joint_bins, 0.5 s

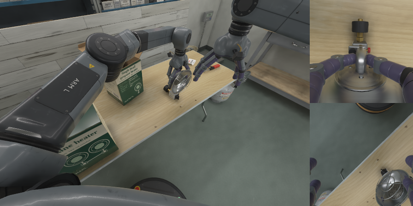R joints 110 53 -92 112 106 -98 -30, 591 -181 352, 0 0 -100, 0 100 0, 151, tips 22 -87 176, 22 87 176, -22 87 176, -22 -87 176. L joints 97 1 -121 33 -59 78 -16, 784 -22 173, 2 -3 -100, 73 -68 3, 11, tips 21 14 175, 22 -16 175, -22 -78 177, -22 75 176. Torso joints 608. Camera 128 13 676, 64 11 -76, 17 -99 0

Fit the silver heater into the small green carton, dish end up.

128 128 128 129 128 128 128 255 128 128 128 128 128 128 128 128 128 128 128 128 147 139 131 150 130 136 137 0 128 128 128 128 128 128 128 128 128 128 128 128 128
